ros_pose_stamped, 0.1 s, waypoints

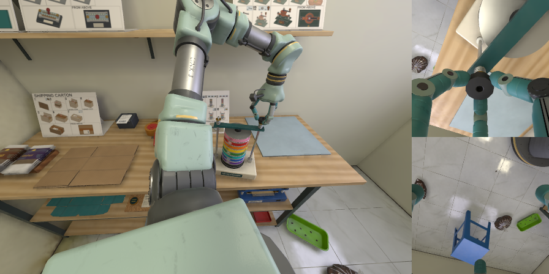R 281 -518 320, 0 0 -100, 42 91 0, 140, tips 0 -79 146, 67 39 146, -68 39 147. L 410 477 328, 0 0 -100, -68 73 0, 27, tips 0 21 146, 19 -11 146, -18 -10 146. Base. Head 74 41. Camera 47 81 646, 21 73 -66, 96 -28 0
right_pose: {position: {x: 0.2812, y: -0.5178, z: 0.3203}, orientation: {x: 0.215, y: 0.977, z: -0.001, w: 0.003}}
right_gripper: {position: 0.1398}
right_thumb: {thumb_x: 0.0000, thumb_y: -0.0785, thumb_z: 0.1463}
right_index: {index_x: 0.0670, index_y: 0.0386, index_z: 0.1463}
right_middle: {middle_x: -0.0675, middle_y: 0.0387, middle_z: 0.1465}
left_pose: {position: {x: 0.4103, y: 0.4772, z: 0.3279}, orientation: {x: 0.367, y: -0.930, z: -0.001, w: 0.000}}
left_gripper: {position: 0.0266}
left_thumb: {thumb_x: 0.0000, thumb_y: 0.0211, thumb_z: 0.1457}
left_index: {index_x: 0.0188, index_y: -0.0113, index_z: 0.1458}
left_middle: {middle_x: -0.0182, middle_y: -0.0103, middle_z: 0.1460}
base: {forward: 0.0000, left: 0.0000, turn_left: 0.000}
head: {pan: 1.285, tilt: 0.714}

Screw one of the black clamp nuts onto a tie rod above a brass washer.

right_pose: {position: {x: 0.2809, y: -0.5172, z: 0.3208}, orientation: {x: 0.210, y: 0.978, z: -0.002, w: 0.003}}
right_gripper: {position: 0.1390}
right_thumb: {thumb_x: 0.0000, thumb_y: -0.0777, thumb_z: 0.1474}
right_index: {index_x: 0.0666, index_y: 0.0384, index_z: 0.1472}
right_middle: {middle_x: -0.0676, middle_y: 0.0387, middle_z: 0.1469}
left_pose: {position: {x: 0.4116, y: 0.4758, z: 0.3278}, orientation: {x: -0.016, y: -1.000, z: -0.001, w: 0.001}}
left_gripper: {position: 0.0124}
left_thumb: {thumb_x: 0.0000, thumb_y: 0.0109, thumb_z: 0.1418}
left_index: {index_x: 0.0041, index_y: -0.0020, index_z: 0.1379}
left_middle: {middle_x: -0.0031, middle_y: -0.0024, middle_z: 0.1380}
base: {forward: 0.0000, left: 0.0002, turn_left: -0.001}
head: {pan: 1.283, tilt: 0.714}
